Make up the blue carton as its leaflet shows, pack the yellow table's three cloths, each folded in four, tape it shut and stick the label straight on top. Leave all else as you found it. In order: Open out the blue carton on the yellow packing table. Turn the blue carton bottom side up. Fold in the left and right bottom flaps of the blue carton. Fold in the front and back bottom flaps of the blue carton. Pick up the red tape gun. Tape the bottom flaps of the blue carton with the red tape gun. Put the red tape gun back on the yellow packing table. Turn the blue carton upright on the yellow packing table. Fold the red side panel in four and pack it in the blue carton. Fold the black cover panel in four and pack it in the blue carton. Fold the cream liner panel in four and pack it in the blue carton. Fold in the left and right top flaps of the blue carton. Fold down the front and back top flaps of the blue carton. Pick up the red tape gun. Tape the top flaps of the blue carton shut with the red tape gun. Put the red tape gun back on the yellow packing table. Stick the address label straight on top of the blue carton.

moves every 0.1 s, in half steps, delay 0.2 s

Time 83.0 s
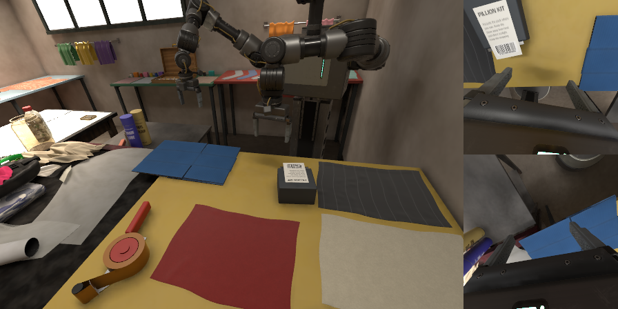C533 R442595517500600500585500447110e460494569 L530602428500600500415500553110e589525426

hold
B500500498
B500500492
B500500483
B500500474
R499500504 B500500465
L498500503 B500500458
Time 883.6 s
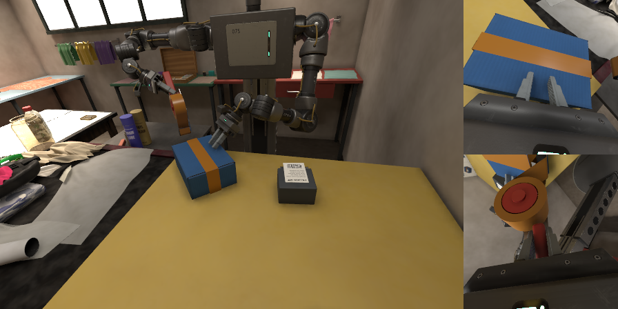C533 R429573498581555481470567568022e372521576 L471614443433567468457500590030e572608472

hold
hold
R502488487501502498500 L506500495
R505476476503506500500 L511484491
R504474474502506501500 L513472489e430494526
R505478479502504501500 L506464495500502500500e472466440
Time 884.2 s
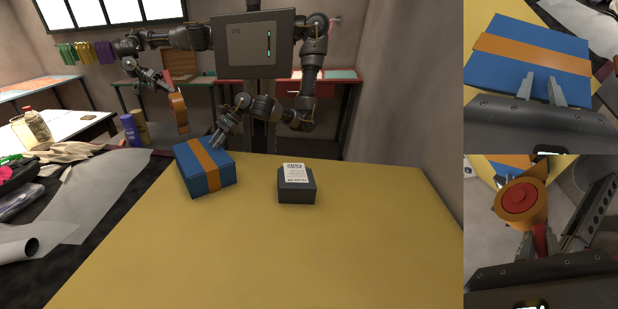C533 R429571497581555481471566569022e372521575 L472613442434568468457500590030e567608476

R505482479500504500500 L515468493502500501503e530432355
R504486471500504500500 L530482489510498503500e555432358
R501490464501504498500 L540490492518498506500e555452409
R498492464500504500500 L538486498520498510495e554472448
R496494465498504499500 L539486501520498510500e562478458
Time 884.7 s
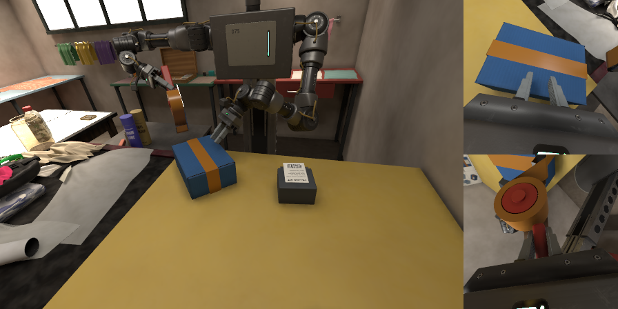C533 R430567490579557479473564572022e370521570 L476607440433568471456495590033e572597454

R494496464498504499500 L539488504519500511500e568480467
R495496462498504499500 L542488500519500511500e573480471
R496496460500504500500 L541488498519500511500e574480476
R495496462500504500500 L540488499519498511500e573480481
R494496464498504499500 L539488501521498512500e575480485
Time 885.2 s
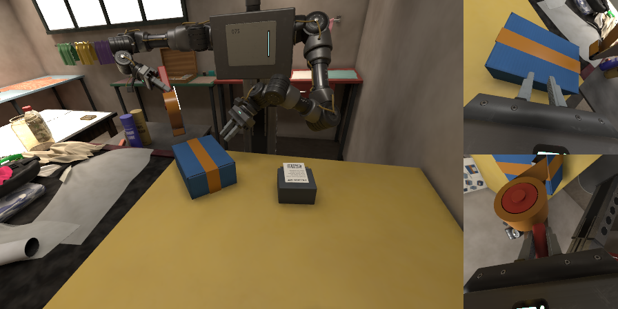C533 R429566480579557477475564573022e368521561 L486603440427565481456477587028e589592446

R494494464498504499500 L539488501521498512500e573482491
R494494464500504500500 L540488499519500511500e568488502
R495496462500504500500 L540488499519500511500
R495496462498504499500 L542488500519498511500
R495496462498504499500 L542488500519498511500
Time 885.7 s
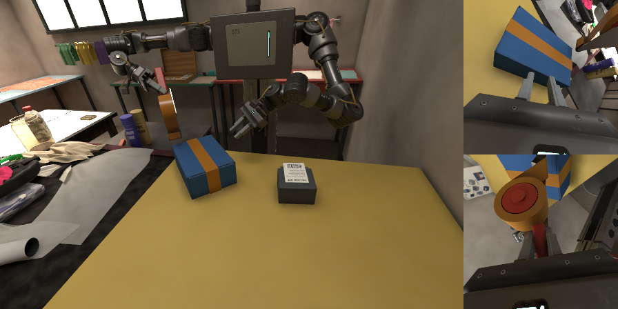C533 R427565471578558475478562575022e367521553 L496600440421560491458458580028e606588444

R496496465499504502500 L540488499519498511500
R496496465499504502500 L538488498519498511500
R495496462498504499500 L541488498519498511500
R496496460498504499500 L542492496519498511496
R498498462498504499500 L544496490519498511500
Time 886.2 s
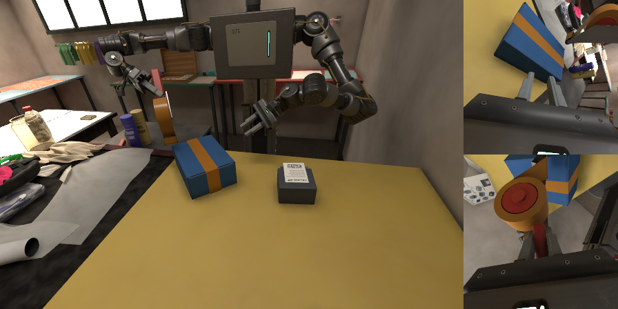C533 R426565461576559473480562576022e366522545 L506597440415553499462441571028e621587450

R498498462498506499500 L547496487518498513500
R498500459498506499500 L549498483518498513507
R499498460e503496468 L550500482519498511500
R500498458497504500500e503494468 L548502481519500511500
R500500458497506500500e504496471 L548502481519498511500
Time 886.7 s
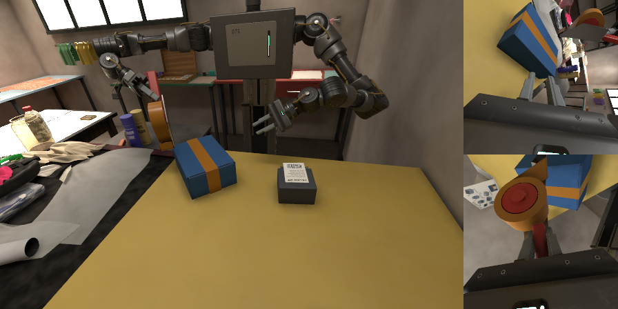C533 R425565451575558470483562577022e366522536 L518596437410544505467426559024e635585457

R499502460498506499500e503500468 L548502481519498511500e540490524
R500502463498506499500 L548502481519498511500
R499498460498506499500 L548502481519498511500
R500496458498504499500 L550498479519498511500
R499500460498504499500 L550500482519498511500
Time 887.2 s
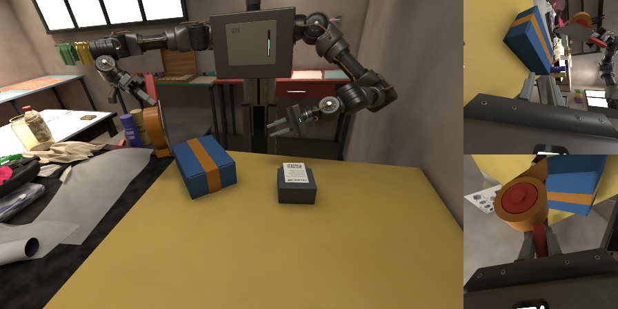C533 R425566440574558466487562578022e367522528 L530596432406533511474414545024e644581463

R499500460497506500500 L550500479519498511500
R499500460497506500500 L550500479519498511500
R499500460497506500500 L548502481519498511500
R499500460498504499500 L548502481519498511500
R499500460498504499500 L550502479519498511500
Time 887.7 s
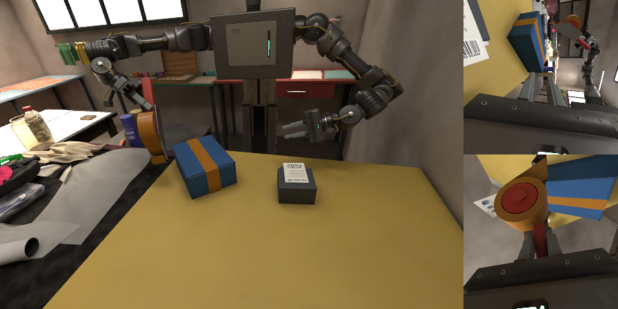C533 R425567430572558463490562578022e369522519 L543596426403522513483406529024e650578467

R500504458498504499500 L550502479519498511500
R500506456497506500500 L548506478517498510500
R501512454495502504500 L546514477514500508500
R502518452493500507500 L545520475511500505500
R503524451493498510500 L544524473510498507500
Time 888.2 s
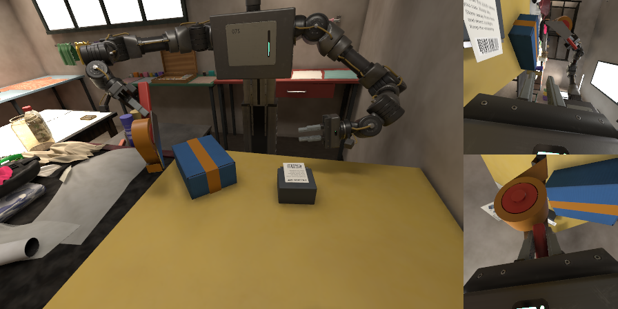C533 R425568418571558460493562578022e372523510 L556597421402510514492401513024e653576468

R505524449492498511500 L543528471510498507500
R505524449490498510500 L541528473509500504500
R505524449491498509500 L541528473509500504500
R505524449491498509500 L543528471509500504500
R504520456493498507500 L537524475508500506500
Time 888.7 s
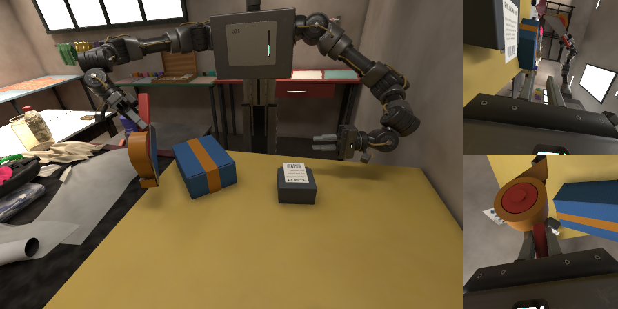C533 R426575405566562458486565574022e377525498 L567604414401504514497400505024e651573462

R501512474494498505500 L523514485
R500502493
hold
hold
hold
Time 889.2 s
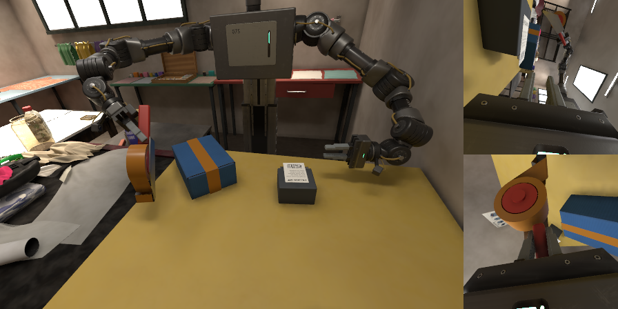C533 R427579398564564457482567572022e381525492 L573608409401500514500400500024e648570456

R500498500500500500500
hold
R500496500
hold
hold
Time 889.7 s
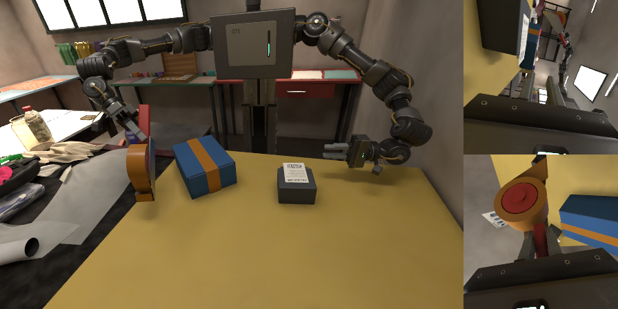C533 R427579398564564457482566572022e381525492 L573608410401500514500400500024e649570456

hold
R497506493494496505500
R497514488491492513500
R494518484490490517500
R494518484490492517500
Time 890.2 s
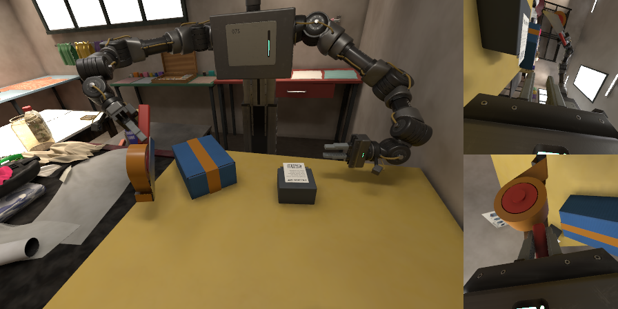C533 R426580397563565457479567571022e382525490 L573608410401500514500400500024e649570456

R493518485490492517500
R495518487490490517500
R493516485490490517500
R493518485490492517500e513490482
R494516484490492517500e512490484 Le503500502
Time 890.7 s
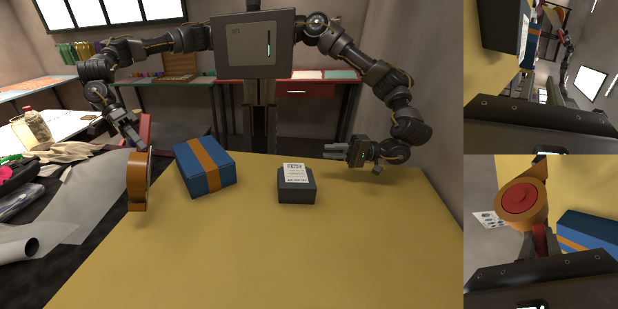C533 R425585393556571457462568563022e385524486 L573608410401500514500400500024e649570456

R493516485488490516500
R493520485490490517500
R493512483488490516500
R493518485490492517500
R493518485490492517500
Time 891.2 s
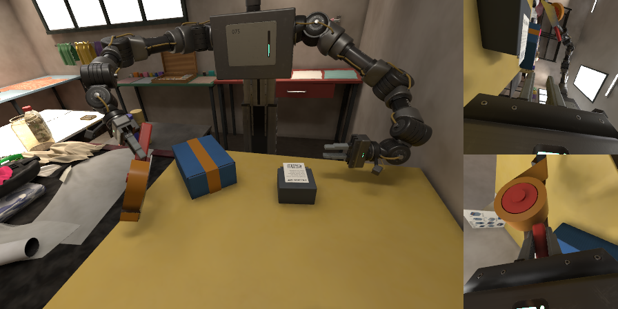C533 R423590388548576456447565554022e389522481 L573608410401500514500400500024e649570457

R494516484490490517500
R494516484490490517500
R494516484488490516500
R492518484490492517500
R492520484492492519500
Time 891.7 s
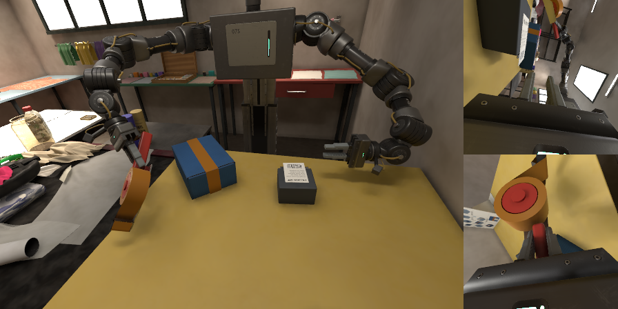C533 R422596384540579454433560545022e392523477 L573608410401500514500400500024e649570456

R494518484493492520500
R493520485493492520500
R494518484493492520500
R493522485493492520500
R494520484493492520500
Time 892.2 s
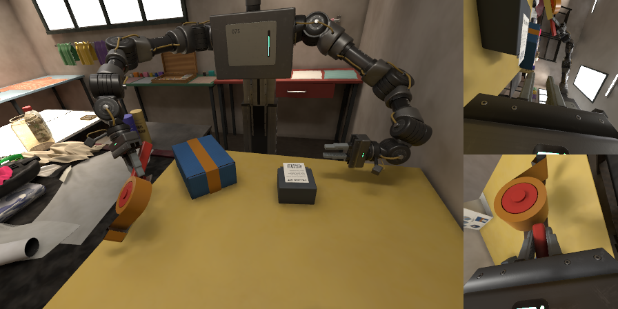C533 R420602380530583453421550536022e397524473 L573608410401500514500400500024e649570456

R490520486493494520500
R494518484493494520500
R492520484493492520500
R494520484493492520500
R492520484495492521500
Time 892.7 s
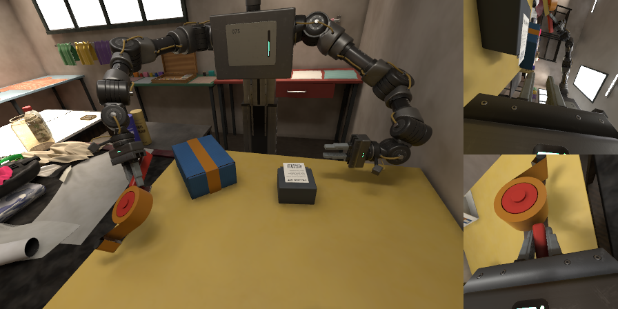C533 R418608376518585451411536529022e402525468 L573608410401500514500400500024e649570456

R494518484495492521500
R494518484493492520500
R494518484493494520500
R492518484494494518500
R493518483493492520500
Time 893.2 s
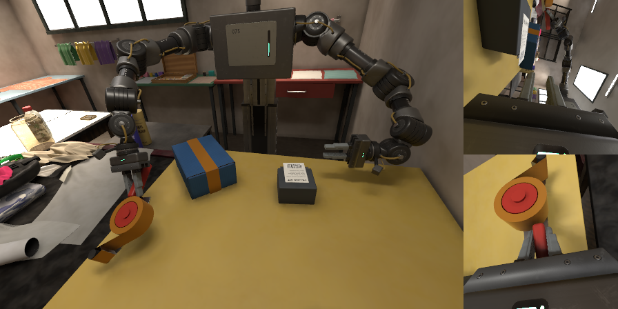C533 R416614371506586449404520521022e409528464 L573608410401500514500400500024e649570456

R493520483493492520500
R493522483493494520500
R491524481490496515500
R491526479484498508500
R493526475482498504500
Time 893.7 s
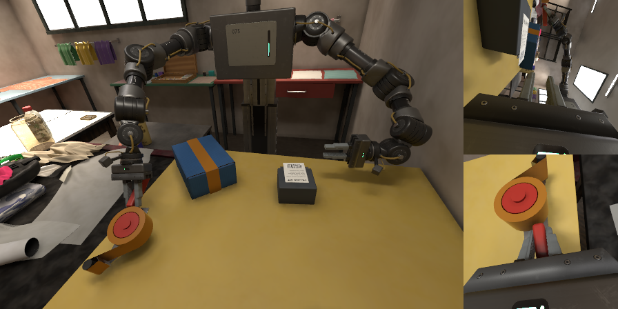C533 R414620367495584446401504515022e415534460 L573608410401500514500400500024e649570457

R491530474482500504500
R491530474482500504500
R490530476482500504500
R491530474480500503500
R492528477482500504500
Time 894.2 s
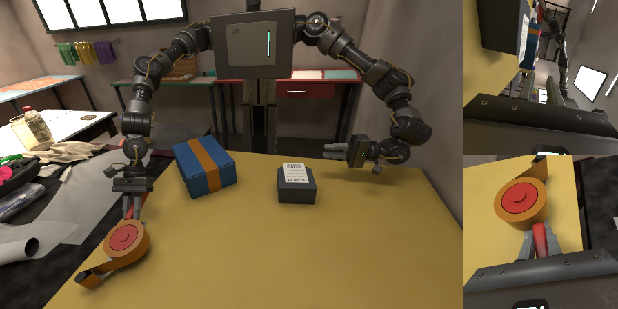C533 R412628360492575435401501514022e420546460 L573608410401500514500400500024e649570457

R495518487488500503500
hold
hold
hold
hold
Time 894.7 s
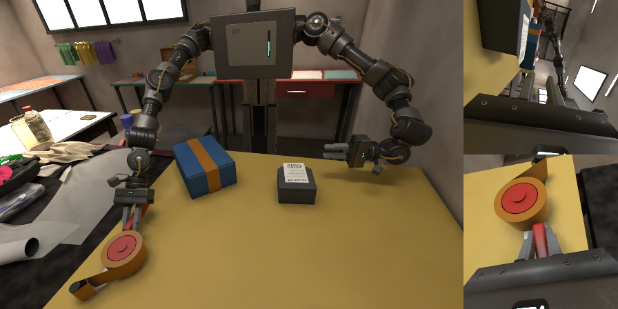C533 R411633356490569428401500514022e426554461 L573608410401500514500400500024e649570456

hold
hold
R500494500
hold
hold
R502498501
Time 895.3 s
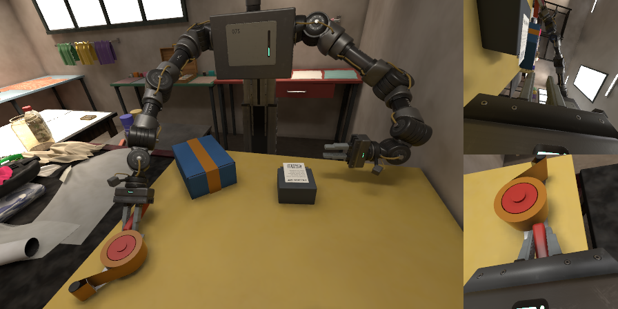C533 R411633356490569428401500514022e426553461 L573608410401500514500400500024e649570456

hold
hold
R500498500496500499500
R498502499
R498506499
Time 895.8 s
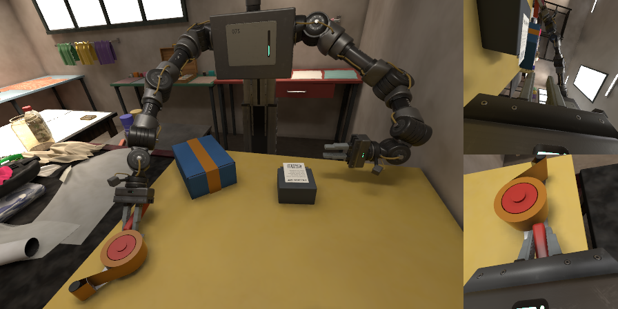C533 R411633356490569428401500514022e425554461 L573608410401500514500400500024e649570456

R501506498497500500500
R501506498494500501500
R500504497
R500504497
R500504497
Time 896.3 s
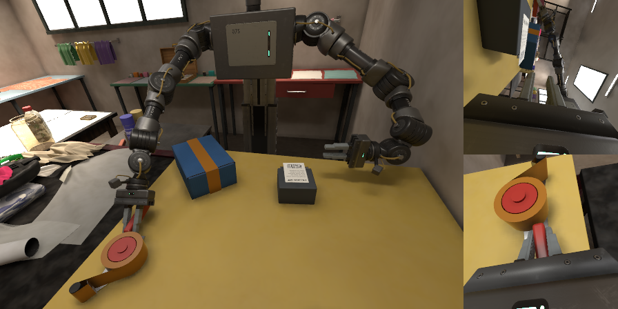C533 R410636356490567427401500514022e428557461 L573608410401500514500400500024e649570456

R500504500497500500500
hold
hold
hold
hold
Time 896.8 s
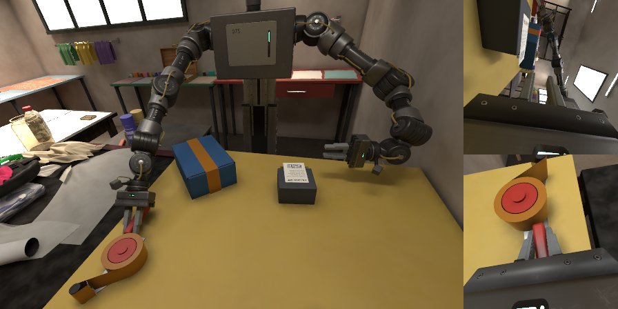C533 R410636356490566426401500513022e430559461 L573608410401500514500400500024e649570456

R500502500503500500524
hold
hold
hold
hold
hold
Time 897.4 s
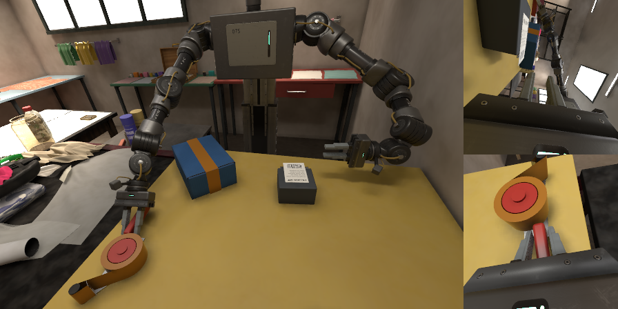C533 R411637356490567426401500513044e433561461 L573608410401500514500400500024e649570457

hold
hold
hold
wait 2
R500502500
hold
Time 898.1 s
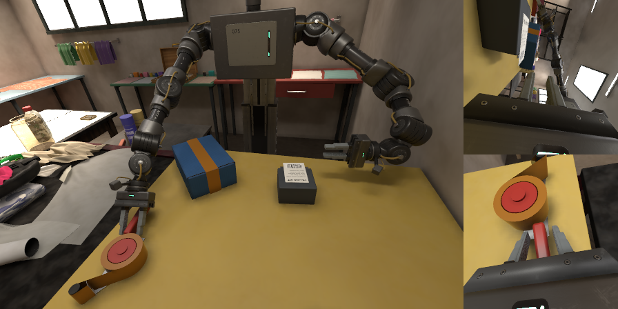C533 R410637356490567427401500513046e433561461 L573608410401500514500400500024e649570457

hold
R502500501
hold
hold
hold
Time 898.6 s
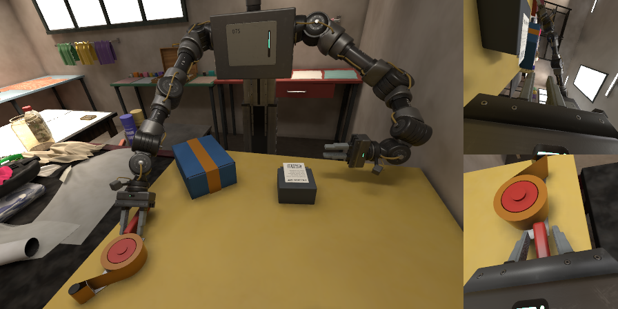C533 R411637356490567427401500513046e433561461 L573608410401500514500400500024e649570457

R499496502
R499486502
R498476503
R501472506
R503474507
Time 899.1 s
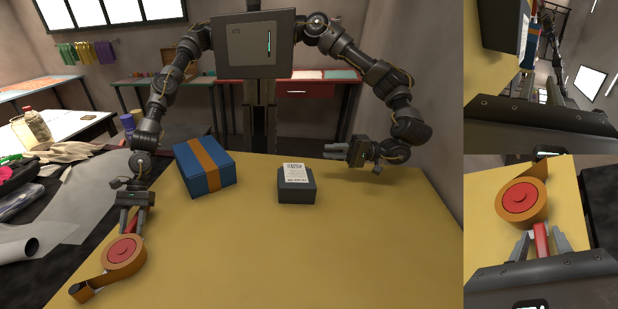C533 R410634356490567427401500513046e427556461 L573608410401500514500400500024e649570456

R501474506
R502470511500500500484
R507462525
R509452536
R508450540
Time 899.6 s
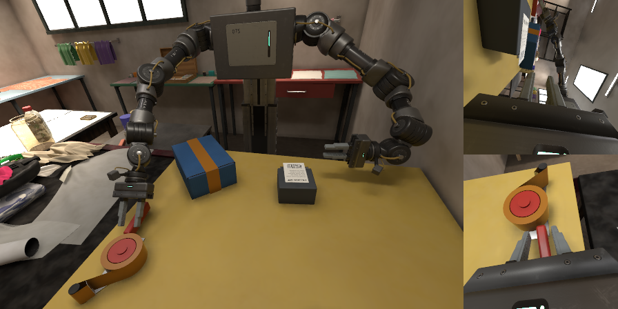C533 R411627359490567427401500514030e415545463 L573608410401500514500400500024e649570456

R509450539
R510452537
R512452538
R509454539
R508462530
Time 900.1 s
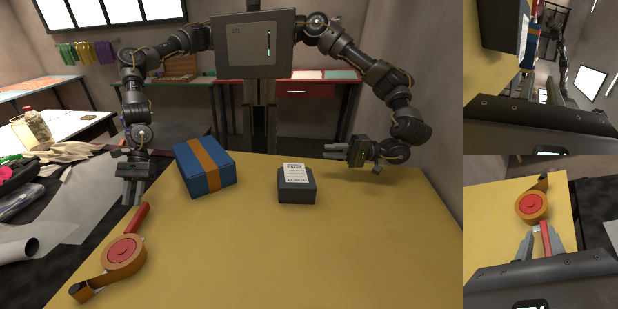C533 R414614369490567426401500514030e402532469 L573608410401500514500400500024e649570456

R504480515
hold
hold
R500502500
L499502502
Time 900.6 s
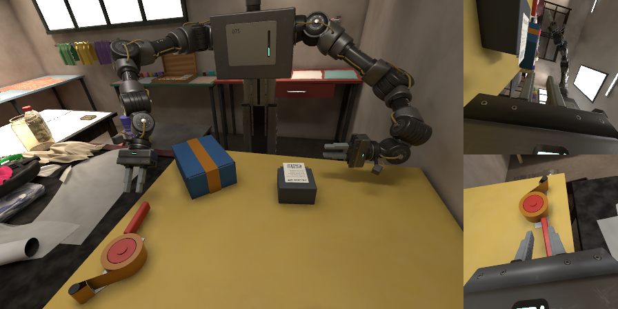C533 R415609373490567427401500514030e398528472 L573608410401500514500400500024e649570457

L493514503501498496500
L489528502500498493500
L487536501499498492500
L487536501499498492500
L486538502499498492500
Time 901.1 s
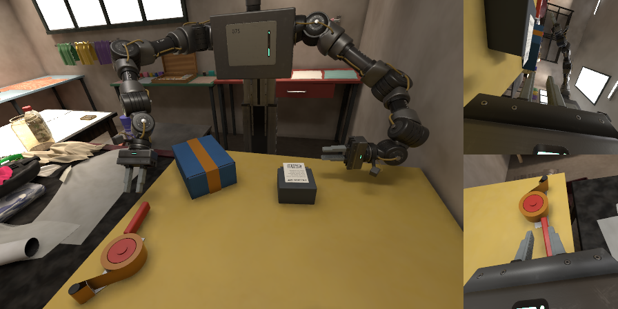C533 R415609373490567427401500513030e398528472 L571613410401504513496400500024e648572457

L486536502499500492500
L484528501
L482518502
L480514503
L480512503
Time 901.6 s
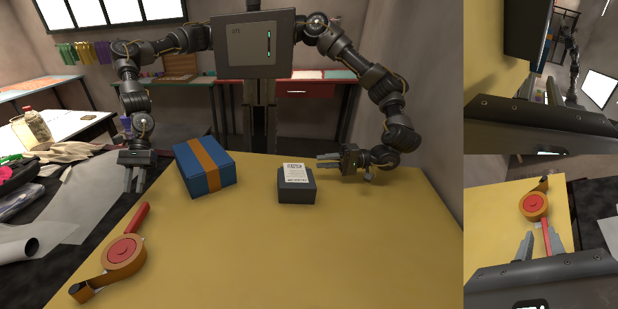C533 R415609373490567427401500513030e398528472 L567621410401509513491400501024e644575456

hold
hold
hold
L500500500
hold
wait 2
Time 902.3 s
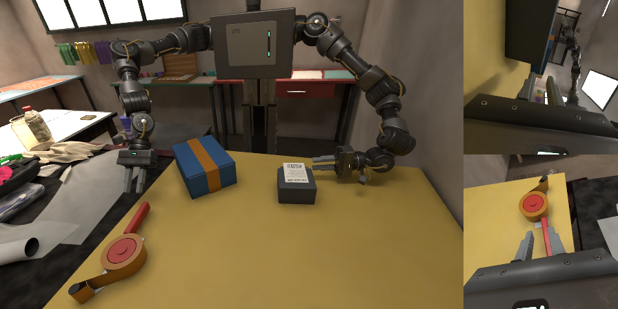C533 R415609373490567427401500513030e398528472 L565622411401509513491400501024e643576456

hold
L489500502
L478502504
L472502505
L470500503
L472502505
L472502505
L472500505
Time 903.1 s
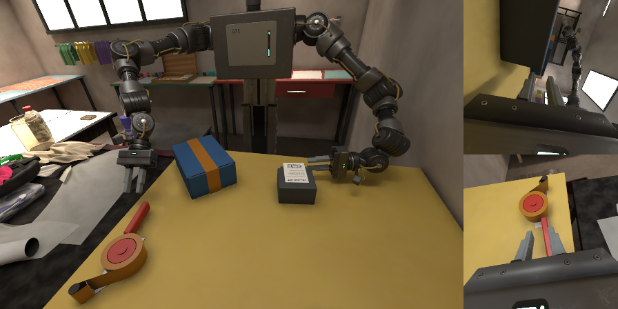C533 R415609373490567427401500513030e398528472 L559623411401509513491400501024e641579457

L472500505
L483502503
hold
L500500500
hold
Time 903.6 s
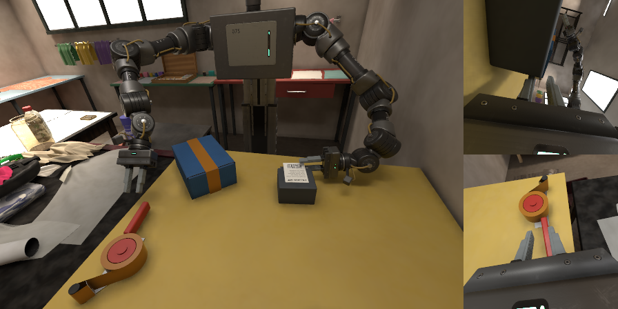C533 R415609373490567427401500513030e398528472 L553623412401509513491400501024e639582457

hold
L500500500500498500486
hold
L500500500500500500500
hold
L500500500500500500490
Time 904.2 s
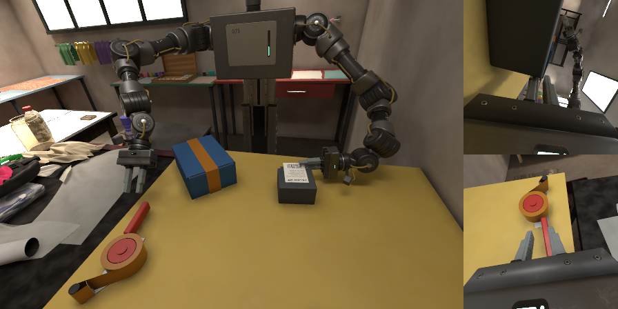C533 R415609373490567427401500513030e398528472 L553623412401509512491400501010e639582458

hold
hold
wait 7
L500502503
L501500506
L500500507
